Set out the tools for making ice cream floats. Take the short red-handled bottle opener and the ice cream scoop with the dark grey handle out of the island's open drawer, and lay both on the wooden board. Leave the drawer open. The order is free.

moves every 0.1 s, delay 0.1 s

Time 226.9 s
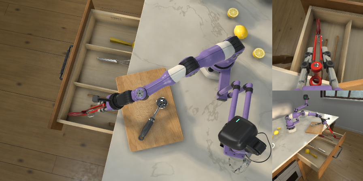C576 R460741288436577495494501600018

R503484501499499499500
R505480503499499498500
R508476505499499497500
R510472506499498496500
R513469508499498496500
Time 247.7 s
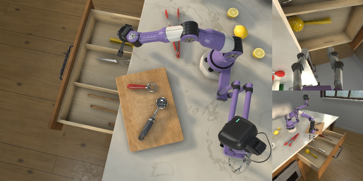C576 R485741377489589544405477522045

R487509499492513509500
R490508499493511507500
R493507499494509505500
hold
R499501500499501501500
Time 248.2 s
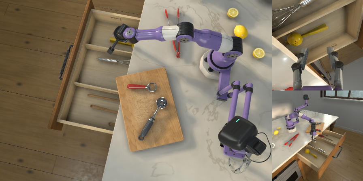C576 R480745377486593535416470546045

hold
hold
R498502499498504501483
R496505499496508503500
R495508499494511504500
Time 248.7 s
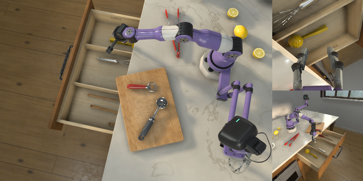C576 R479746377486593533419470550045

R495510499492514505500
R496511499492515505500
R497510499492515504500
R498510498492516503500
R498510499493516502500
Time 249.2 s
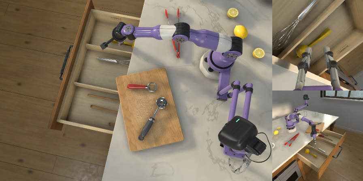C576 R477751376486596523439473574028

R499510499493516502500
R500510499493516502500
R501509499494516502500
R502509499494516501500
R502510499494517500500
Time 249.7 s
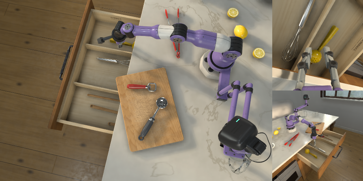C576 R477757375489598515467482593028

R502510499495517500500
R502510499496517501500
R502510499496517501500
R503511499496516500500
R503514499496515500500
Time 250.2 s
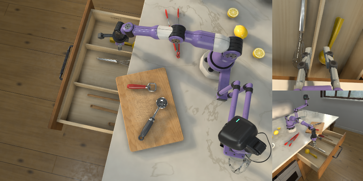C576 R478763375492599509499491600028

R503519498497512500500
R504525498498509500500
R505527499499505500500
R505525499
R504521499
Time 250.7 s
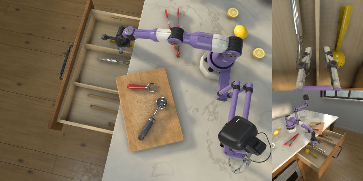C576 R481775374494600506516495598028

R504517499
R503511500
R502507500
hold
R500501500
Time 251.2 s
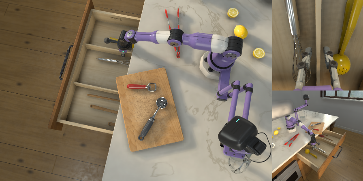C576 R482782374494600506516495599028

hold
hold
R500499500500500500473
hold
R500500500
hold
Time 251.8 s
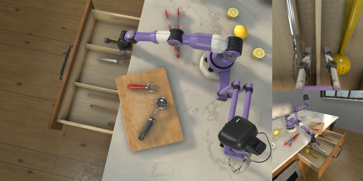C576 R482782374494600506516495599019

hold
hold
R499500499501499500500
R497500499502498501500
R494500500502498503500
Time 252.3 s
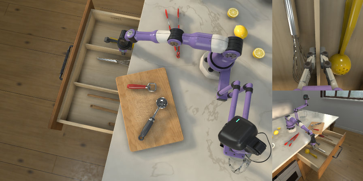C576 R482782374494600505518496598009

R489500501503497508500
R484500503504496511500
R481500503505495512500
R480500503505495514500
R480500503504496514500
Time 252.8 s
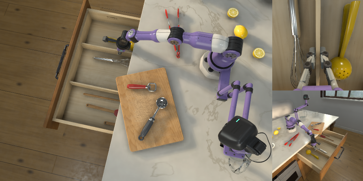C576 R476782375478597508515495599009

R480500503503497514500
R480500503503497514500
R481499503503497513500
R481499503503496513500
R480499503503497514500
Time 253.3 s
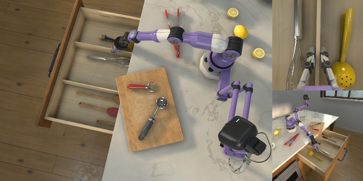C576 R466783378454588511514495599010

R482498503503497513500
R484498502503497511500
R487498501503498509500
R489498501502498508500
R492497500502498506500
